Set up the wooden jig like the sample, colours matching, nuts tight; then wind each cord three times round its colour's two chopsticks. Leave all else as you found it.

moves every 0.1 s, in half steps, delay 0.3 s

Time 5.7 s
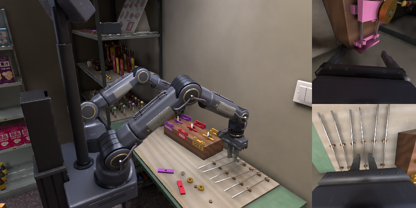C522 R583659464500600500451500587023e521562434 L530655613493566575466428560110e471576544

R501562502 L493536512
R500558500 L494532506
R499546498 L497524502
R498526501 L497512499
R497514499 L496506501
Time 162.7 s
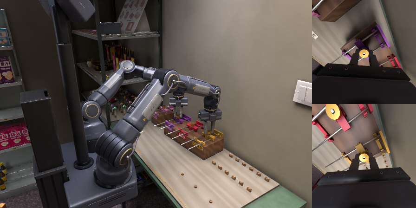C522 R564648508500600500600500506028e504561466 L528648559500600500596500472028e451573566

R498500497499560498500 L496502498501602502500
R496500498500538500500 L496502498501568502500
R496500498499514498500 L496502498500528500500
hold
hold
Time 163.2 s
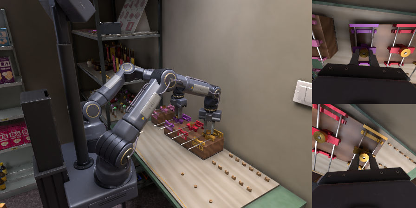C522 R564648508500600500590500456028e502562469 L528648559500600500541500409028e451577569

R499498498500500500500 L499498498
hold
hold
hold
R497498499500500500510 L497498499500500500510
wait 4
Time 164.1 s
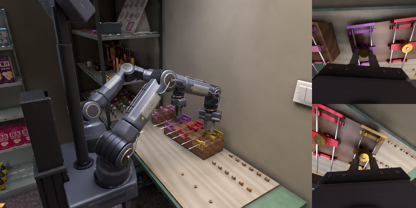C522 R564648508500600500589500455028e502562469 L528648559500600500540500408028e450577569

hold
R499500496500496500500 L499498498500498500500
R498500497500464500500 L498500497500468500500
R498500497500422500500 L498502497501428502500
R496500498502396499500 L498502497501404502500
R498500497502388499500 L499500498500396500500
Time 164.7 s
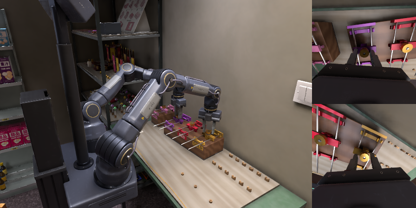C522 R564648508500600500591500458038e502562468 L528648560500600500542500409038e450577569

R499498498500390500500 L499498498500398500500e502490492
R499500498500390500500 L499498498500396500500
R499500498500390500500 L499500498500396500500
R499498498500388500500 L499498498500396500500
R499498498500386500500 L499498498500396500500
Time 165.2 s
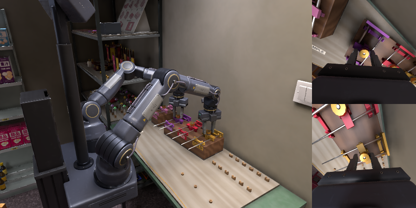C522 R564648508500600500589500546038e506561463 L527648559499600499596500471038e451573566

R499498498500390500500 L499498498500398500500e504490488
R499500498500392500500 L498498497501398502500
R497498499500388500500 L497498499501396502500
R499498498501390502500 L499498498500398500500
R498498497501388502500 L499498498500396500500
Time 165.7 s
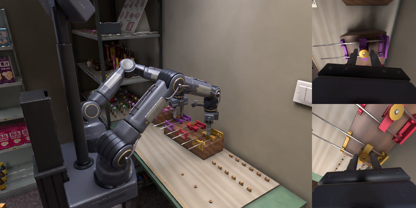C522 R564648508500600500511500599038e510561457 L528648559500600499581501558038e452569562

R498498497500392500500 L499498498500400500500e506492487
R497498499500388500500 L499498498500396500500
R497498499500390500500 L497498499500398500500
R499500498500388500500 L497498499500396500500
R499498498500390500500 L499498498500398500500
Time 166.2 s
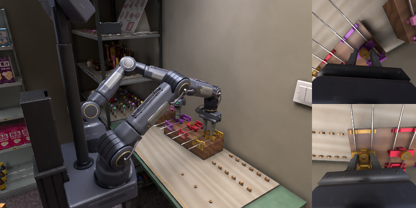C522 R564648508500600500418500557038e515563452 L528648559500600499495501600038e453565558

R499500498500388500500 L499498498500396500500
R499498498500390500500 L499498498500398500500e509492485
R497498499500388500500 L497498499500396500500
R497498499500390500500 L497500499500398500500
R497500499501388502500 L497500499500396500500
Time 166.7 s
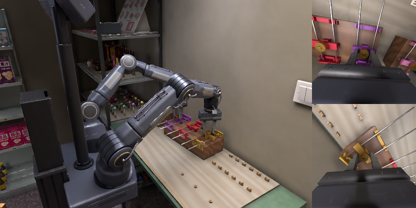C522 R564648508500600499404499473038e519565449 L528648559500600500424501565038e454561552

R499500498501388502500 L499498498500396500500
R499498498502392499500 L499496498500400500500
R499498498502426499500 L499498498500430500500
R497498499500466500500 L497498499
L497500499500494500500
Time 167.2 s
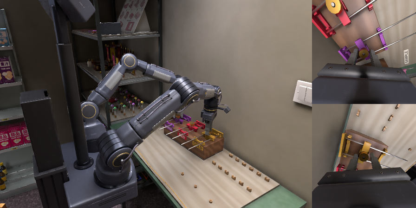C522 R564648508500600499478499402038e522568445 L528648559500600500404500471038e456558547

R497500499500500500462 L497498499500500500462
hold
L499498498
R499498498
hold
